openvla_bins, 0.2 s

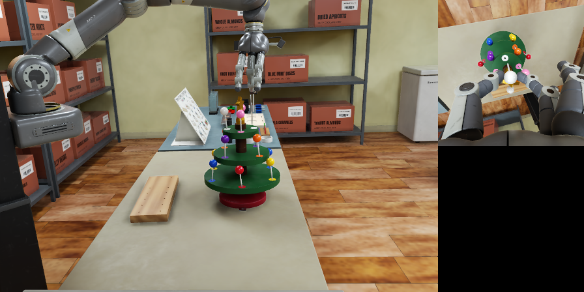R 115 -197 1268, 0 99 14, -26 13 -96, 23, tips 0 -25 176, 30 100 173, 0 21 178, -30 100 173. Base. Camera 580, -4 -96 -28

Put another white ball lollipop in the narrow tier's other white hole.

128 132 129 128 128 128 14 128 128 128 128 128 128 128 128 128 128 128 128 128 128 128
